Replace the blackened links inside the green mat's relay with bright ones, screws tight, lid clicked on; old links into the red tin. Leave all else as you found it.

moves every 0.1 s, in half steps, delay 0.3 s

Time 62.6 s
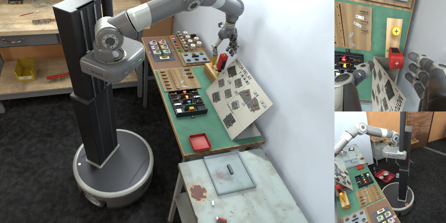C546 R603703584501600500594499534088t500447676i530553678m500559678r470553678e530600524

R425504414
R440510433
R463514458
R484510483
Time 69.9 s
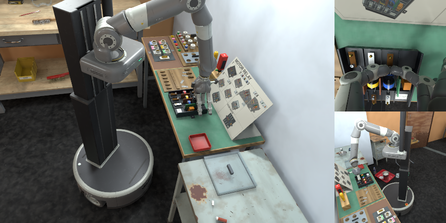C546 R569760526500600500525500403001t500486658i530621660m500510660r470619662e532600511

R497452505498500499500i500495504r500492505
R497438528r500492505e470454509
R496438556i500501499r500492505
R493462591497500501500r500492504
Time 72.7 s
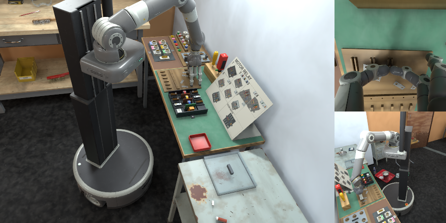C546 R564764594502600493525493403001t500486659i530595677m500510660r470595676e520615558

Rt500507496m500490495
Rt500502498m500496498
Rt500499500m500501500
Rt500498500m500502500
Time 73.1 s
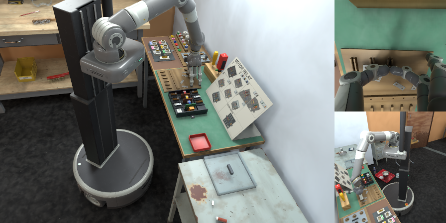C546 R564765594502600493525493403001t500486659i530595677m500510660r470595676e520616558

Rt500496500m500504500
Rt500494500i500504498m500506500r500504498
Rt500492500i500516491m500510500r500515492
Ri500519489m500508500r500520489
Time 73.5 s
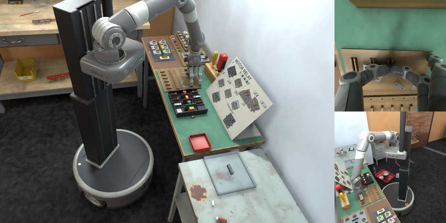C546 R564765594502600493525493403005t500484658i530595677m500512660r470595676e520616558

Ri500519488r500520488
Ri500515489r500515489
Ri500511491r500510492
Ri500508494r500506494
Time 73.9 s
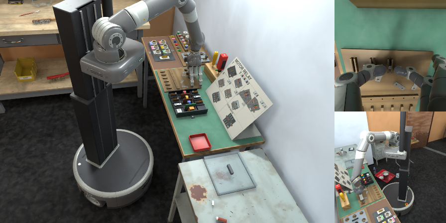C546 R564765594502600493525493403020t500477658i530612667m500521660r470613666e520616558

R501494498r500504496
R500468496
R500440487
R505432455502500501500
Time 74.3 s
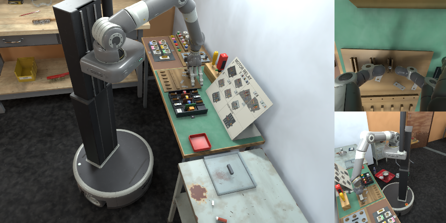C546 R564763593502600493525493403021t500476658i530624657m500521660r470623658e520615558

R511444418
R517468389504500502500e523450422
R517490376504500502500e532466413
R518500370504500502500
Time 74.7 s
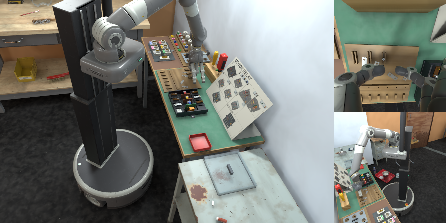C546 R565751584502600494525494403022t500476658i530624657m500521660r470624657e519602550

R518500370504500502500
R515500371504500502500
R516502373504500502500
R515508379
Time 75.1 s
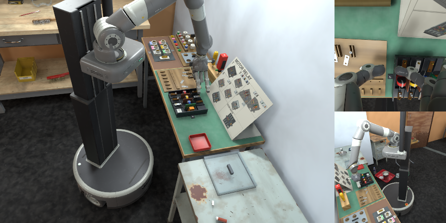C546 R569750552501600498525497403022t500476658i530624657m500521660r470624657e525595531

R514518395502502501500
R509530439
R504536479
R500524500
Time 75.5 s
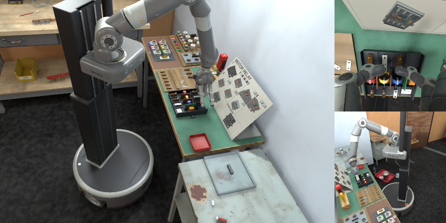C546 R572752529501600500525500403022t500476658i530624657m500521660r470624657e530595512

hold
R498500499500500500500
hold
R500502500
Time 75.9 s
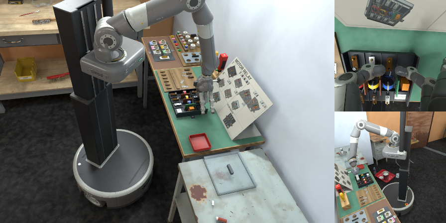C546 R572757526501600500525500403022t500476658i530624657m500521660r470624657e532599511

R500514500
R500526500
R500520500
hold
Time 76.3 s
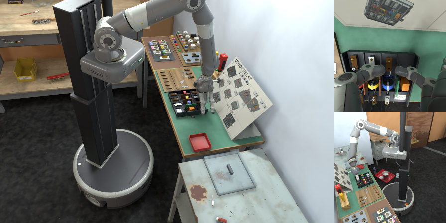C546 R572758526500600500525500403022t500476658i530624657m500521660r470624657e532600511

hold
hold
hold
Rt500506500m500495500
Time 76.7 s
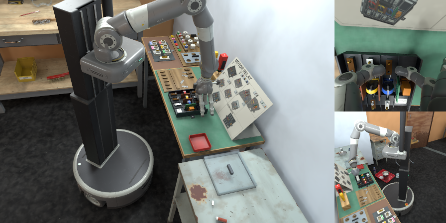C546 R572761526500600500525500403022t500476658i530624657m500521660r470624657e533602511

R500500500
Rm500495500
Rt500504500m500495500
Rt500503500m500495500
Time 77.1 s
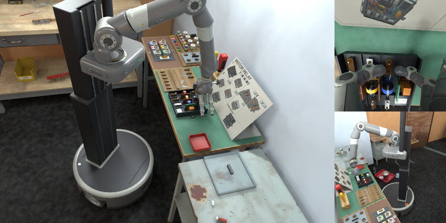C546 R572761526500600500525500403015t500480658i530624657m500518660r470624657e533602511

Rt500504500m500495500
Rt500500499m500498499
Rt500502497i500498502m500496497r500498502
Rt500504496i500494505m500494495r500495505
